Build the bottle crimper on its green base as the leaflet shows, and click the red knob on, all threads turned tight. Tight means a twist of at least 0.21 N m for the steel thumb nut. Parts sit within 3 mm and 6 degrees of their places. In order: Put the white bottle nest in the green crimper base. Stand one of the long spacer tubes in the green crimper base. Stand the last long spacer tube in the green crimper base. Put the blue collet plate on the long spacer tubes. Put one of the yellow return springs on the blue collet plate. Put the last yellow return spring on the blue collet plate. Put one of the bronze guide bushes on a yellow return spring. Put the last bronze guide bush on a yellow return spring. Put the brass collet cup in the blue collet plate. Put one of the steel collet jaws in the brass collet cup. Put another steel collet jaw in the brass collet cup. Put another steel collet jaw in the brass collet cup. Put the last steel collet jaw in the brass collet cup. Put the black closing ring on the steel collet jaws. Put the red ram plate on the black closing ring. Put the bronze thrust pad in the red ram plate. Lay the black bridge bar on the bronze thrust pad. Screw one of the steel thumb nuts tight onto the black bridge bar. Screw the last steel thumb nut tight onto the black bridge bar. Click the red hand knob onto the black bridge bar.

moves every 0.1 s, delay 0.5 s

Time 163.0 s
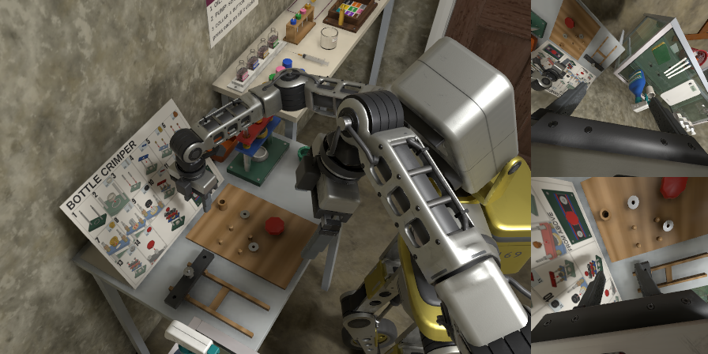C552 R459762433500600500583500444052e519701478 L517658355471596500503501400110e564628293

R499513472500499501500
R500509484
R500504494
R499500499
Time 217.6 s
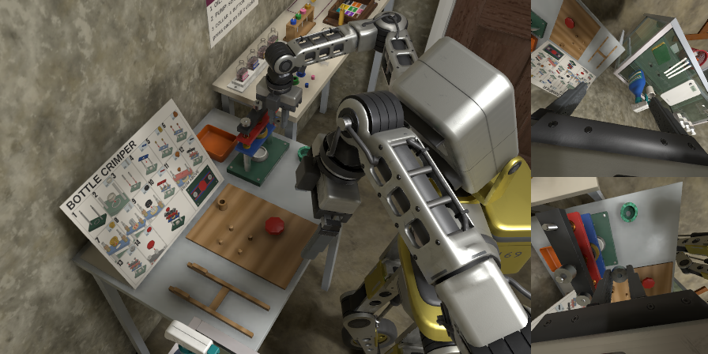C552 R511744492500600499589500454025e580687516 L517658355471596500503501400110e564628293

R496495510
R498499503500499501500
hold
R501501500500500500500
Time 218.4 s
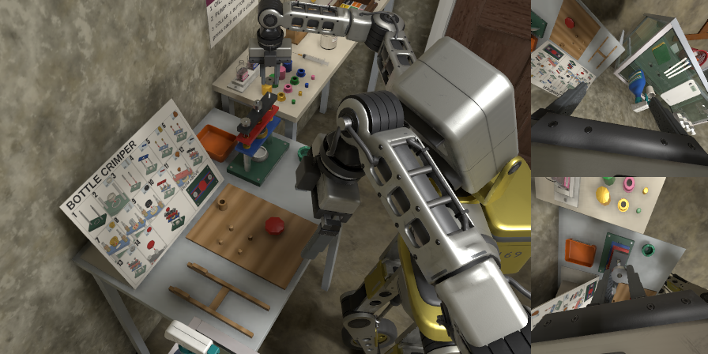C552 R506732521500600499600500500025e577687516 L517658355471596500503501400110e564627293

hold
R499503499
R498506498
R498508499
R499510500
R500512500
R501513500
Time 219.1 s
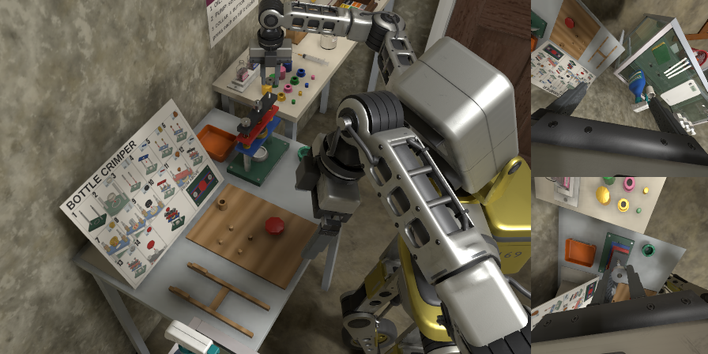C552 R506732521500600499600500501025e578687516 L517658355471596500503501400110e564627293

R501512500
R500510500
hold
R500502499
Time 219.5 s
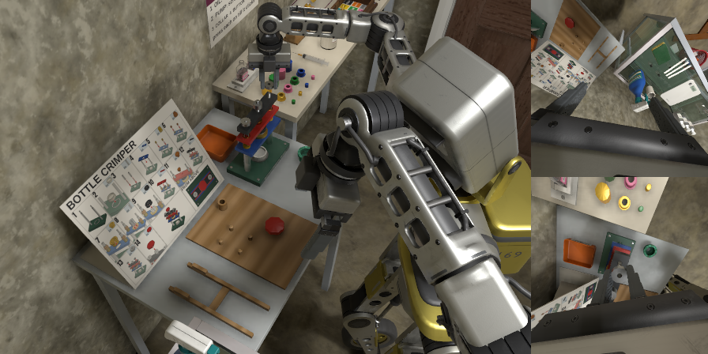C552 R505737521500600499600500501025e577688516 L517658355471596500503501400110e564627293

hold
hold
R500504500
R500508500500504500500
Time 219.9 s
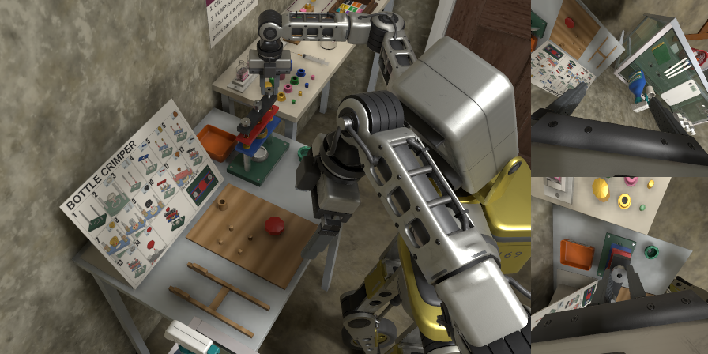C552 R506741521500600499600500501025e578688516 L517658355471596500503501400110e564627293

R499506500500522500500
R500502499500542499500
R500502499500552500500
R500502499500554500500
R500502499499554499500
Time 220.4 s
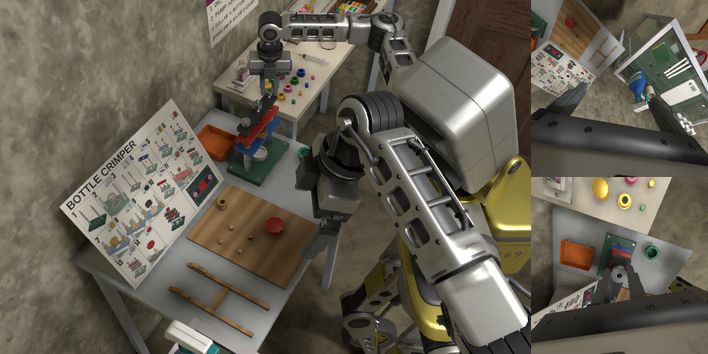C552 R506742521500600499600500501025e578688516 L517658355471596500503501400110e564627293

R500502499499554500500
R500502499500554500500
R500502499499554499500
R500502499499553500500
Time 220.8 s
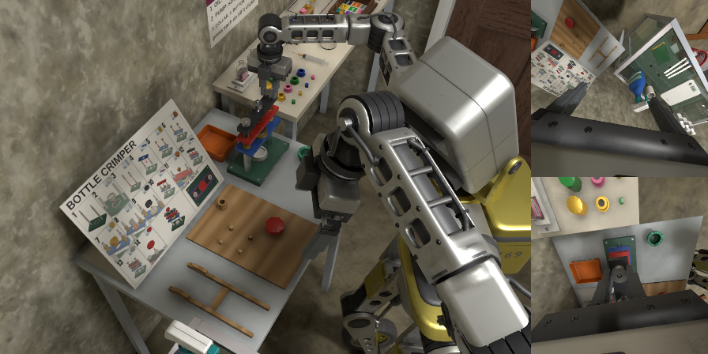C552 R506743521499600500586501450025e578688516 L517658355471596500503501400110e564627293

R500502499499553500500
R500502499499554500500
R500502499499554500500
R500502499499554500500
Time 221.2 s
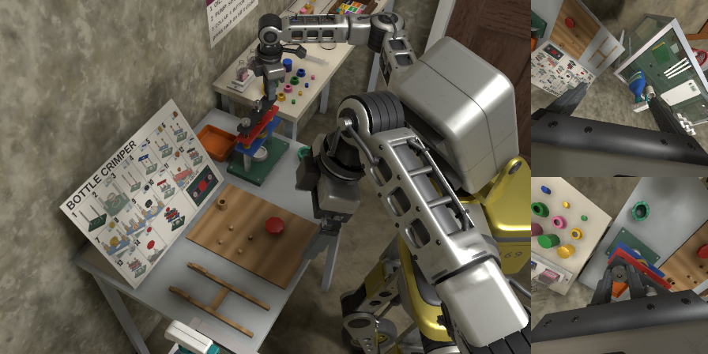C552 R506743521500600500523500403025e578688516 L517658355471596500503501400110e564627293

R500502499499554500500
R500502499499554500500
R500502499499554500500
R500502499499554500500
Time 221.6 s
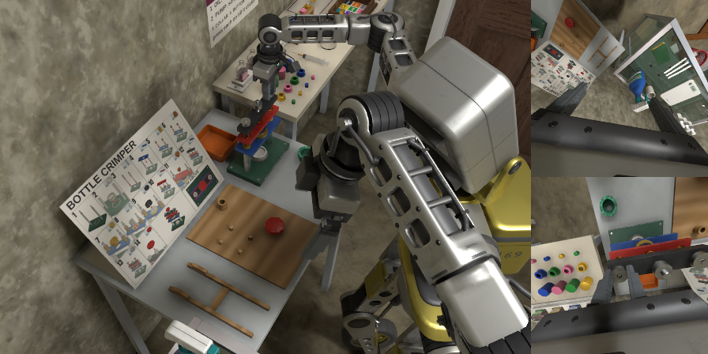C552 R506743521500600500446500416025e578688516 L517658355471596500503501400110e564627293

R500502499499554500500
R500502499499554500500
R500502499499554500500
R500502499500554500500
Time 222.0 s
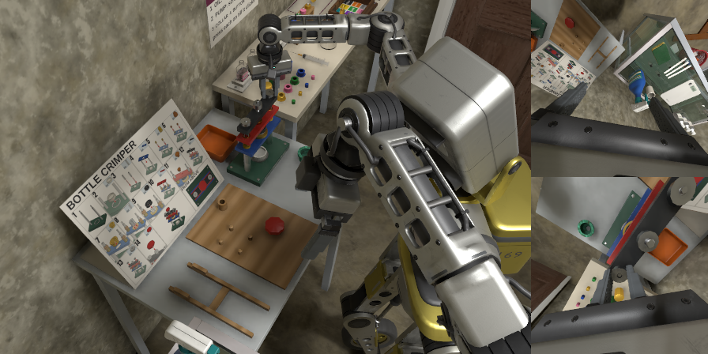C552 R506744521500600500402500482025e578688516 L517658355471596500503501400110e564627293

R500502499500550500500
R500502499499531500500
R500502499500511500500
hold
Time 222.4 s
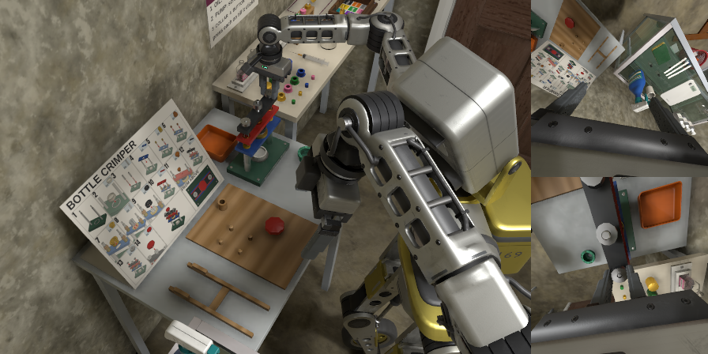C552 R505744521500600500419500559025e577688516 L517658355471596500503501400110e564627293

hold
R500500500
hold
hold
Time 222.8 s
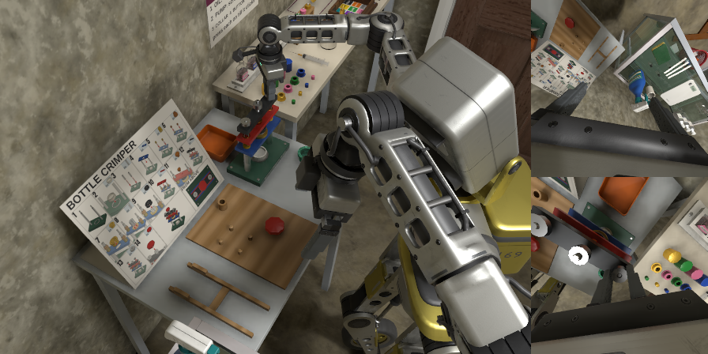C552 R505744521500600500470500596025e577688516 L517658355471596500503501400110e564627293

hold
R500500500500500500510
hold
R500500500500499500500
R500501500500482500500
R500502499500460500500
R500501499500449500500
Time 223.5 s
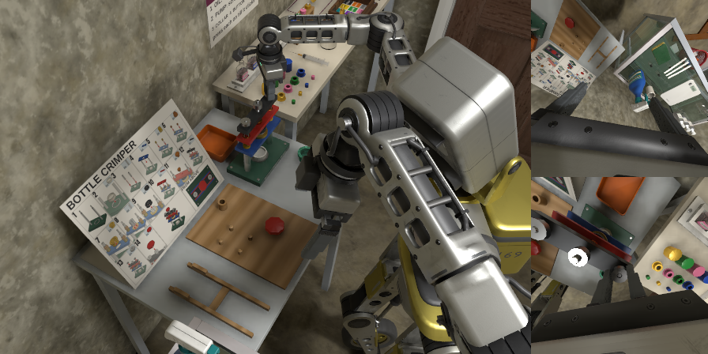C552 R505744521500600500474500597025e577688516 L517658355471596500503501400110e564628293

R500500500500446500500
R500500501500446500500
R500500500500446500500
R500500500500446500500
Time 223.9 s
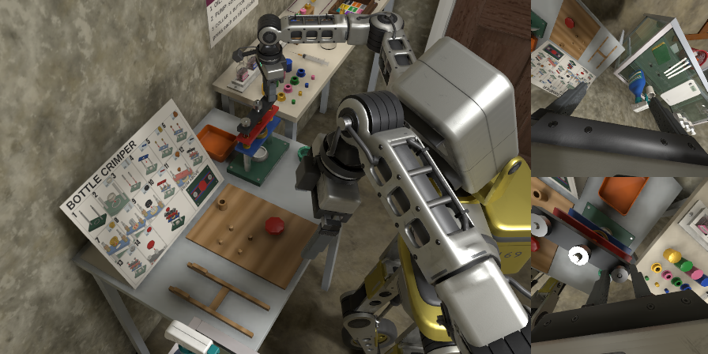C552 R505744521500600500464500593035e577688516 L517658355471596500503501400110e564627293

R500500500500446500500
R500500500500446500500
R500500500500446500500
R500500500500446500500
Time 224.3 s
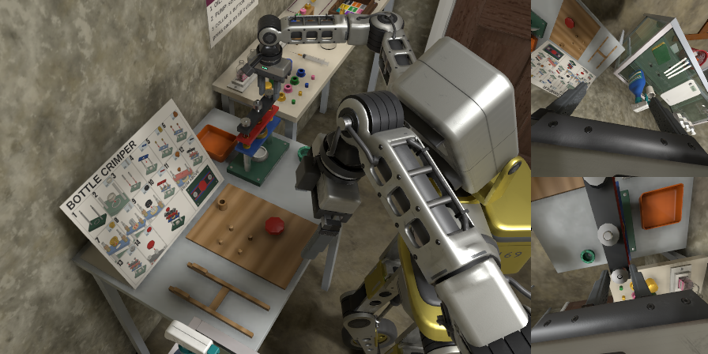C552 R505744521500600500408500539035e577688516 L517658355471596500503501400110e564627293

R500500500500446500500
R500500500500446500500
R500500500500446500500
R500500500500446500500
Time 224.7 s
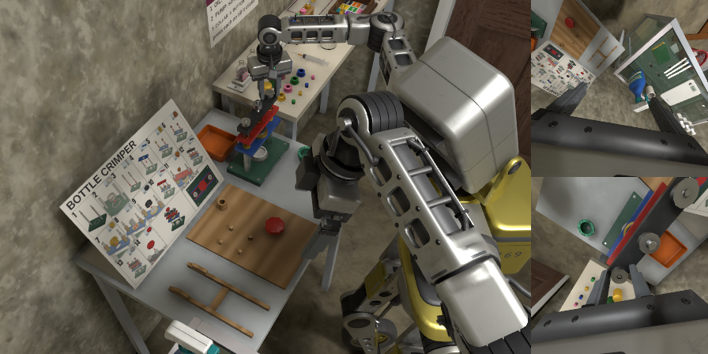C552 R505744521500600500409500459035e578688516 L517658355471596500503501400110e564627293

R500500500500446500500
R500500500500446500500
R500501500500446500500
R500501500500446500500
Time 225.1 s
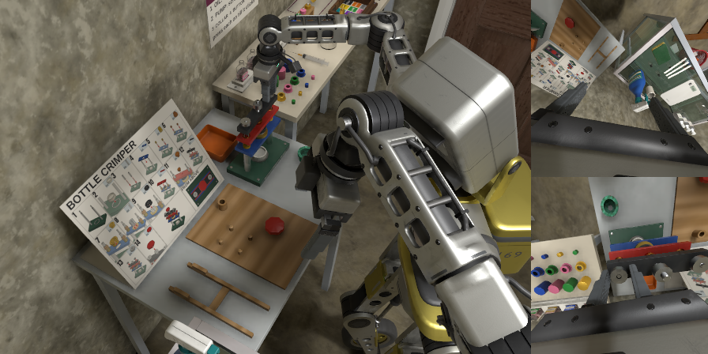C552 R506744520500600500468500405035e578687516 L517658355471596500503501400110e564627293

R500500500500446500500
R500500500500446500500
R500500500500446501500
R500500500500446501500
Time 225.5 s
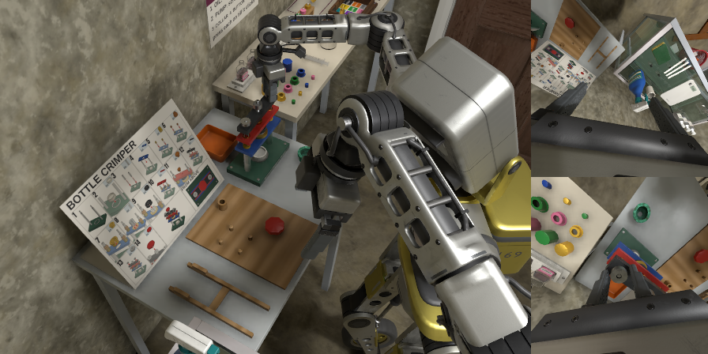C552 R506744521500600499547500412035e578687516 L517658355471596500503501400110e564627293

R500499500501446500500
R500500500501446500500
R500500500500445500500
R500500500500446500500
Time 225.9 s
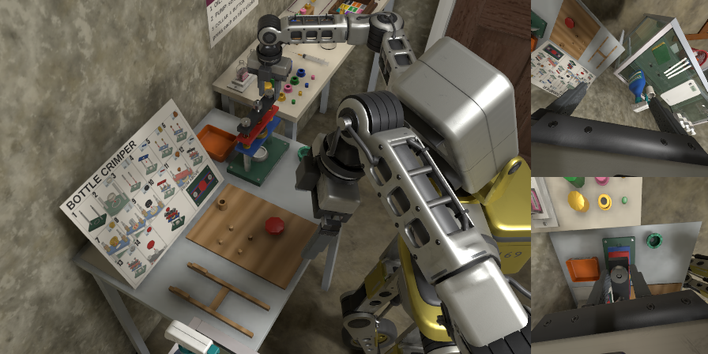C552 R506744521500600499597499475035e577688516 L517658355471596500503501400110e564627293

R500500500500448500500
R500500500500464500500
R500500500500486500500
hold
